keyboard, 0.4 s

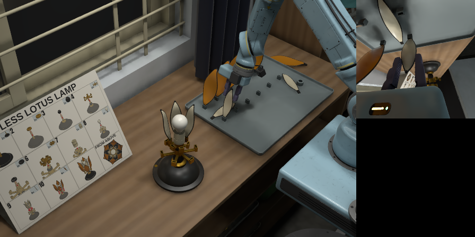R 207 1031 1239, -21 95 -22, 72 0 -69, 30. Base. Camera 1139, 1 67 74, 100 -2 0

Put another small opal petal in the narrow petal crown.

> a1 w2 x30
